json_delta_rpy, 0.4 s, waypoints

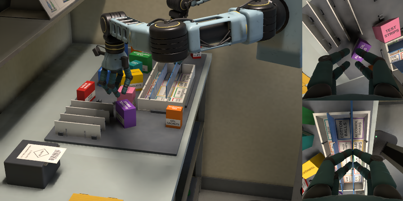R 468 -34 120, 0 -3 -100, -94 -33 1, 0, tips 19 -6 130, 19 7 131, -19 7 131, -19 -6 131. L 478 341 136, 0 0 -100, -12 -99 0, 11, tips 19 14 131, 19 -14 131, -19 -14 131, -19 14 131. Base. Camera -385 1480 810, 48 -75 -45, -84 -54 0

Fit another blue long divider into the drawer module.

{"right": {"position": {"x": 0.5, "y": 0.3, "z": -7.5}, "rotation": {"roll": 0.0, "pitch": 0.2, "yaw": 0.5}, "thumb": {"thumb_x": 0.0, "thumb_y": 13.2, "thumb_z": -6.4}, "index": {"index_x": 0.0, "index_y": -23.0, "index_z": -13.5}, "middle": {"middle_x": 0.0, "middle_y": -23.0, "middle_z": -14.0}, "ring": {"ring_x": 0.0, "ring_y": 23.9, "ring_z": -13.7}}, "left": {"position": {"x": 0.0, "y": -0.1, "z": 0.1}, "rotation": {"roll": 0.2, "pitch": -0.2, "yaw": 0.6}, "index": {"index_x": 0.0, "index_y": 0.3, "index_z": 0.1}, "middle": {"middle_x": 0.0, "middle_y": 0.3, "middle_z": 0.1}, "ring": {"ring_x": 0.0, "ring_y": 0.4, "ring_z": 0.1}}}
